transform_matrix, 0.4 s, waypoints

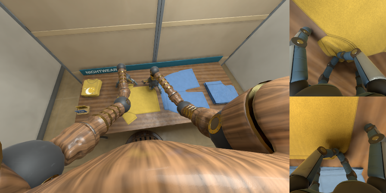R 669 -194 18, 0 0 -100, 70 -71 0, 0, tips 0 -8 176, 115 0 177, 0 10 175, -115 0 177. L 750 97 17, -2 0 -100, -100 1 2, 0, tips 0 11 173, 116 0 177, 0 -8 172, -118 0 176. Base. Camera 100 -12 969, 44 -7 -89, -16 -99 0
right matrix: 0.712 0.702 -0.002 0.669 0.702 -0.712 -0.003 -0.194 -0.003 0.001 -1.000 0.018; gripper: 0.000; thumb: 0.000 -0.008 0.176; index: 0.115 0.000 0.177; middle: 0.000 0.010 0.175; ring: -0.115 0.000 0.177
left matrix: -0.012 -1.000 -0.021 0.750 -1.000 0.012 -0.002 0.097 0.003 0.020 -1.000 0.017; gripper: 0.000; thumb: 0.000 0.011 0.173; index: 0.116 0.000 0.177; middle: 0.000 -0.008 0.172; ring: -0.118 0.000 0.176
base: 0.000 0.000 0.000

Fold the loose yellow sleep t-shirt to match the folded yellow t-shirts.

right matrix: 0.710 0.704 0.000 0.669 0.704 -0.710 -0.003 -0.194 -0.002 0.002 -1.000 0.022; thumb: 0.000 0.014 0.160; middle: 0.000 -0.022 0.150
left matrix: -0.012 -1.000 -0.018 0.746 -1.000 0.012 -0.004 0.097 0.004 0.018 -1.000 0.030; thumb: 0.000 -0.006 0.162; middle: 0.000 0.016 0.153; ring: -0.115 0.000 0.177
